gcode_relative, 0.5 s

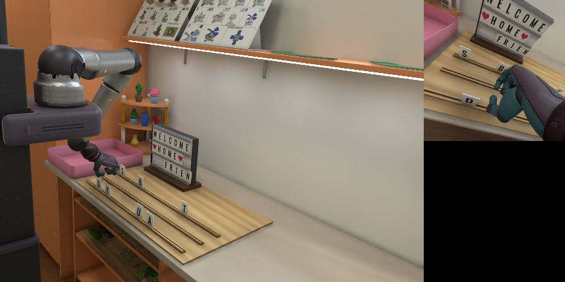R 335 296 90, 11 22 -97, 99 -9 9, 6, tips 18 32 107, 18 62 108, 6 43 74, -10 40 66, -22 40 60. Base. Camera -298 -1041 696, 64 71 -28, 75 -65 8

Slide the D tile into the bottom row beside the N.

G91 G1 X-1.9 Y2.9 Z-2.5 A0.0 B0.0 C0.0 S6.2
